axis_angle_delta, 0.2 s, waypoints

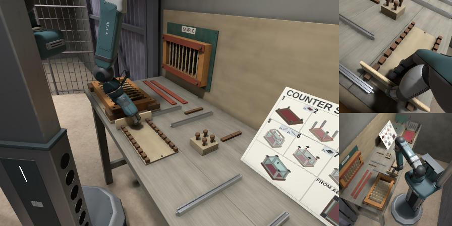R 104 -364 30, 51 -6 -86, -66 -67 -35, 18, tips 15 30 124, 21 63 125, 5 63 125. Base. Camera -636 -565 482, 87 5 -49, 8 -100 3

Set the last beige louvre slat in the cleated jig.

position: 0.0 0.0 0.0; gripper: 1.6; thumb: 0.0 0.2 0.0; index: 0.0 -0.2 0.0; middle: 0.0 -0.3 0.0
base: 0.0 0.0 0.0
